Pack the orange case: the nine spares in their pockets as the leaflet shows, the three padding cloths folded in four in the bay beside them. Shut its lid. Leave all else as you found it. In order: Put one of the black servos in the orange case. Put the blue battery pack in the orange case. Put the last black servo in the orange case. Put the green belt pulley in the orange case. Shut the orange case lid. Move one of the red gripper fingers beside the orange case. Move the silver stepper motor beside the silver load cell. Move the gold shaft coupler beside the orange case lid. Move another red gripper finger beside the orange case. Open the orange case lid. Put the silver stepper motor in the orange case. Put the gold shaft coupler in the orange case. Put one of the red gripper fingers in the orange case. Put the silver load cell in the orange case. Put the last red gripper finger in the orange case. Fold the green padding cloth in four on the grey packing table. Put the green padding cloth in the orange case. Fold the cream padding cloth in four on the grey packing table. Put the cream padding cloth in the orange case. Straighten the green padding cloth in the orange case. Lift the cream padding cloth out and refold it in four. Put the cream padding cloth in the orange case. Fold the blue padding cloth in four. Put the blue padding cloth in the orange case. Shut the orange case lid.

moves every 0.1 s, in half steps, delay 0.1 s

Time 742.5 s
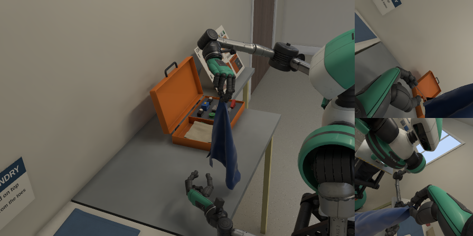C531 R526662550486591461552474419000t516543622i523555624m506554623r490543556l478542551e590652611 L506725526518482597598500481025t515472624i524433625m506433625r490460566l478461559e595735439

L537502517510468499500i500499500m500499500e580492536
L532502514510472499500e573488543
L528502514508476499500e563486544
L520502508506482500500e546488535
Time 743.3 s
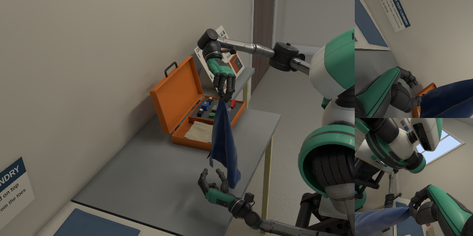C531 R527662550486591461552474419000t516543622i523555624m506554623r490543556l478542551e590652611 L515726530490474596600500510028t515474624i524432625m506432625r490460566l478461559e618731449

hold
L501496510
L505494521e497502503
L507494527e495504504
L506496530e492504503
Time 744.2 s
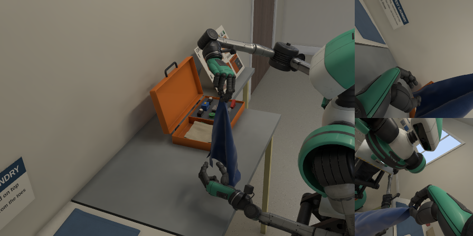C531 R527662550486591461552474419000t516543622i523555624m506554623r490543556l478542551e591652611 L516724539491474596600500510027t515474624i524432625m506432625r490460566l478461559e615732451

L497494516i500501500m500501500e487506498
L499496509t500494499i500503499m500503499r500500499l501500499e491504497
Lt500501500i499500500m501500500r500500501l501500500e495502497
Lt500495499i500503499m500502499r500500499
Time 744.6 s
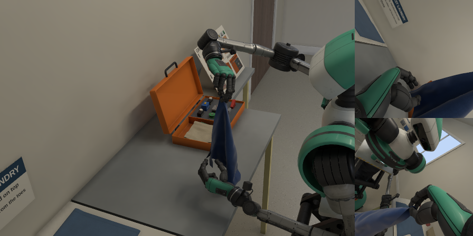C531 R526662550486591461552474419000t516543622i523555624m506554623r490543556l478542551e590652611 L515724542491474596600500510021t515470624i524435625m506434625r490460565l479461559e613733451

L500498500t500501501i500500501m500501501r500500501l500500501
Lt500499500m500501500
Lt500494499i500502500m500503500r500499498l500500498
Lt500498500i500504500m500503500r500499500l501500500
Lt500498500i500502500m500501500l501500500
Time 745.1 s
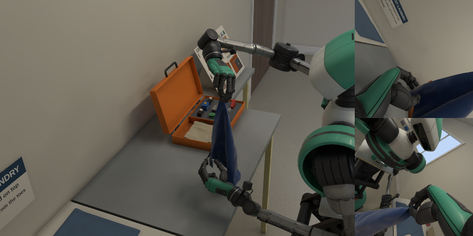C531 R527662550486591461552474419000t516543622i523555624m506554623r490543556l478542551e590652611 L515724542491474596600500510016t515467623i524436625m507437625r490460565l479461559e612733451

Lt501494499i499504499m500503499r500500499l500500499
Lt500502501i500501500m499500500r500501501l500500501
Lt500497499i500503499m500503499r500500499l499500500
Lt499503501i501499501m500500501r500500501l500500501
Lt500498500i500501500m500501500
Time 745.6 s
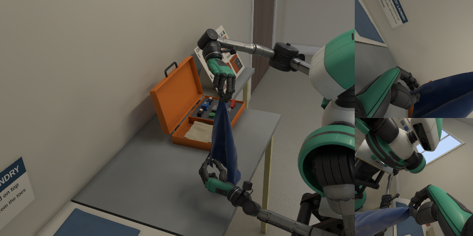C531 R527662550486591461552474419000t516543622i523555624m506554623r490543556l478542551e590652611 L515724542491474596600500510011t515465623i523440625m506439624r490460565l479461559e612733451

Lt500502501m500500501
Lt500501500
Lt500495498i500504499m500503499r500500499l500500499
Lt500499500i500501500m500501500r500500501l500500501
Lt500496499i500501499m500502499r500500499l500500499
Lt501492498i499503499m500504499r500500497l501499498
Lt501487496i499505498m500506497
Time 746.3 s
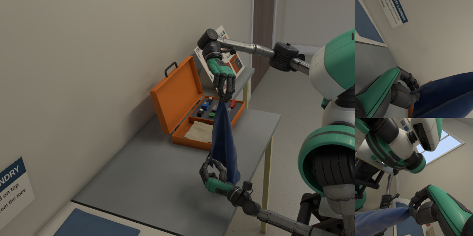C531 R527662550486591461552474419000t516543622i523555624m506554623r490543556l478542551e590652611 L515724542491474596600500510007t515463623i523442624m506441624r490460565l478461559e612733451

Lr500500497l501499497
Lt499507502i501497501m500497501r500500503l500501502
Lt500502501i500499501m500500501r500500503l500501502
Lt500496499i500502500m500503500r499500500l499500500
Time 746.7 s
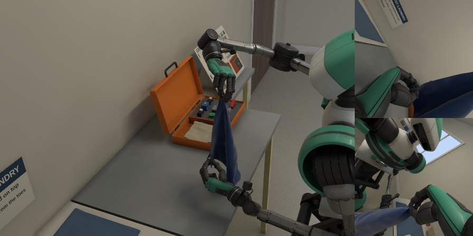C531 R527662550486591461552474419000t516543622i523555624m506554623r490543556l478542551e590652611 L515724542491474596600500510002t516460622i523443624m506443624r490460564l479461558e612733451

Lt501489496i499505498m499506498r500500497l501500497
Lt501489496i499506498m499506498
Lr500500497l501499498
Lm500505498r500500497l500499498
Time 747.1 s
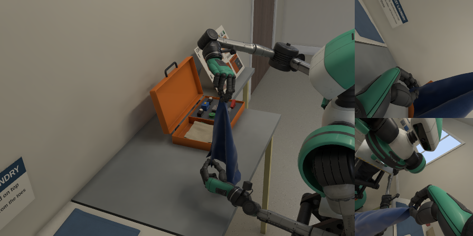C531 R527662550486591461552474419000t516543622i523555624m506554623r490543556l478542551e590652611 L515724542491474596600500510000t516458622i523444624m506446624r490460562l479461556e612733451

Ll500500498
Lr500499497l500500498
Ll500499498
Lr500499498l500499498
Lr499499498
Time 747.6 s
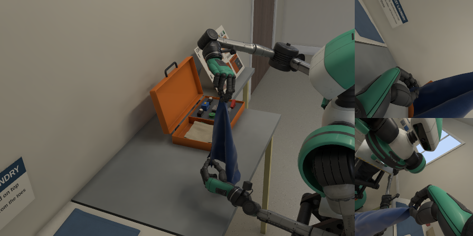C531 R527662550486591461552474419000t516543622i523555624m506554623r490543556l478542551e590652611 L515724542491474596600500510000t517457622i523444624m506446624r490459558l479459553e612733451

Ll500499499
Ll500499499
Lr500499499
hold
Lr500499499
R501500504 L497496497500504500500
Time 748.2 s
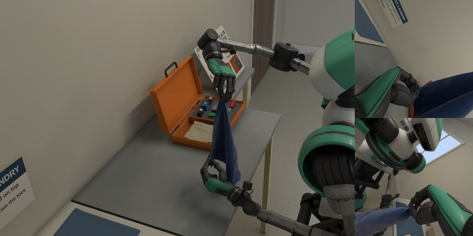C531 R527662550486591461552474419000t516543622i523555624m506554623r490543556l478542551e590652611 L515724542491474596600500510000t517457622i523444624m506446624r490458556l478458551e612733451

R503502508499500503500 L493492492498508501500
R502504512 L489488487496514501500
R501506516497500503500 L488484483494520500500
R501508521497500505500 L484480478490524501500
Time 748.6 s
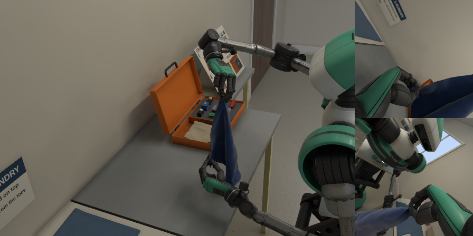C531 R527663552485591461552474419000t516543622i523555624m506554623r490543556l478542551e591653612 L514722540497476597600500503000t517457622i523444624m506446624r490457556l478458551e607734444

R501508523497500505500 L481478475490528501500e385474391
R504508524497500505500 L479478475488528502500
R504508524 L479478475488526502500
R503510522499500504500 L482478479486526503500
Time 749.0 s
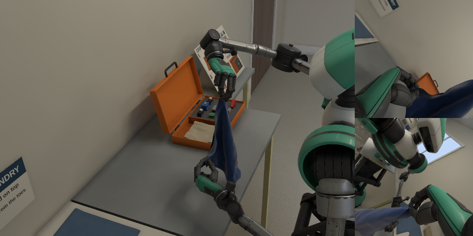C531 R527665556481589459553474419000t516543622i523555624m506554623r490543556l478542551e594654614 L510718535515483597599501485000t517457622i523444624m506446624r490457556l478458551e585730424

R501508521497502505500 L483476480483524506500
R500510519 L484478482479522507500
R501510516499500503500 L485478482479520507500
R501510516499500504500 L488478483479520507500
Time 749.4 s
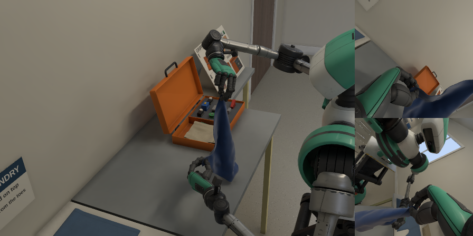C531 R527667561479588458553474419000t516543622i523555624m506554623r490543556l478542551e596656616 L507714531531495595595501469000t517457622i523444624m506446624r490457556l478458551e567718412

R501508516497500505500 L486478484480520509500
R501510516e511502507 L486478484478520510500
R501510516499500503500 L486476484478518510500
R501510515499502504500 L487474485479516511500
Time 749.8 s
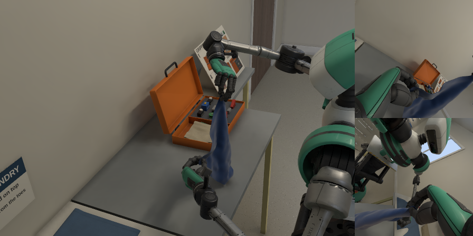C531 R528669564476587457554475420000t516543622i523555624m506554623r490543556l478542551e598658617 L505710527543511589590501456000t517457622i523444624m506446624r490457556l478458551e554705405

R500512513497502505500 L489474487477512512500
R498514513 L489472487477508514500
R498516513497500503500 L491470486476506517500
R498516513497500505500 L492470488477506518500
